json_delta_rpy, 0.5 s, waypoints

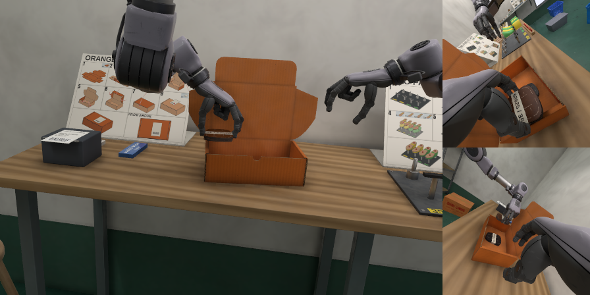R 344 -178 191, 11 32 -94, 32 89 34, 58, tips 15 10 124, 24 83 125, 5 83 125, -11 40 66, -27 38 59. L 381 136 115, 0 0 -100, -3 100 0, 68, tips 15 -6 125, 24 -89 125, 5 -88 125, -12 -43 56, -28 -40 51. Base. Camera -601 171 371, 96 -4 -29, -3 -100 6

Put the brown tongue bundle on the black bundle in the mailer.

{"right": {"position": {"x": 0.2, "y": 0.1, "z": 0.1}, "thumb": {"thumb_x": 0.1, "thumb_y": 0.0, "thumb_z": 0.0}, "index": {"index_x": 0.1, "index_y": -0.4, "index_z": 0.0}, "middle": {"middle_x": 0.0, "middle_y": -0.2, "middle_z": 0.0}, "ring": {"ring_x": 0.0, "ring_y": -0.1, "ring_z": 0.0}, "little": {"little_x": -0.3, "little_y": -0.1, "little_z": 0.1}}, "left": {"position": {"x": 1.4, "y": -80.9, "z": -37.1}, "rotation": {"roll": -0.2, "pitch": 0.1, "yaw": -1.9}, "grip": 0.55, "thumb": {"thumb_x": 1.1, "thumb_y": -11.6, "thumb_z": -0.1}, "index": {"index_x": 0.1, "index_y": 6.4, "index_z": 0.1}, "middle": {"middle_x": 0.0, "middle_y": 5.4, "middle_z": -1.0}, "ring": {"ring_x": 0.1, "ring_y": 0.0, "ring_z": -0.1}, "little": {"little_x": 0.4, "little_y": 0.7, "little_z": 0.5}}, "base": {"forward": 0.0, "left": 0.1, "turn_left": 0.0}}
